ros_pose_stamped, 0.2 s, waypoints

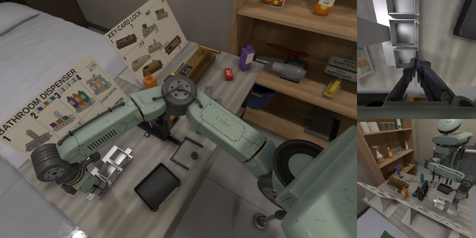R 603 434 844, 0 -3 -100, -94 -33 1, 2. Base. Camera 258 271 1509, 48 -28 -83, -61 -79 -9
pose: {position: {x: 0.6032, y: 0.4341, z: 0.8444}, orientation: {x: 0.815, y: -0.579, z: 0.008, w: 0.013}}
gripper: {position: 0.0018}
base: {forward: 0.0000, left: 0.0000, turn_left: 0.000}

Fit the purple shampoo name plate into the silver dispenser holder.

pose: {position: {x: 0.6032, y: 0.4336, z: 0.8390}, orientation: {x: 0.815, y: -0.579, z: 0.006, w: 0.009}}
gripper: {position: 0.0000}
base: {forward: 0.0000, left: -0.0002, turn_left: 0.000}
